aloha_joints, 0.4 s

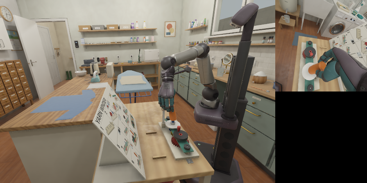R joints -40 21 26 78 13 61 -32, 254 483 157, -14 -14 -98, -6 99 -13, 23, tips 15 28 124, 21 65 126, 4 66 126, -13 59 121, -28 61 109. Torso joints 498. Base. Camera 132 1104 469, 43 -84 -33, -90 -44 -4
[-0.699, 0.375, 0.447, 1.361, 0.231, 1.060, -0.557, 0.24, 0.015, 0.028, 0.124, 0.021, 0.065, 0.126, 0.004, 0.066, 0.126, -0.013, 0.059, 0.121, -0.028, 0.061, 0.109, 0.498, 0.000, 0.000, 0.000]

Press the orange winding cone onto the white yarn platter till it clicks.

[-0.657, 0.250, 0.471, 1.540, 0.280, 0.870, -0.646, 0.08, 0.017, 0.043, 0.120, 0.021, 0.056, 0.123, 0.004, 0.059, 0.123, -0.013, 0.059, 0.121, -0.028, 0.061, 0.109, 0.498, 0.000, 0.000, 0.000]
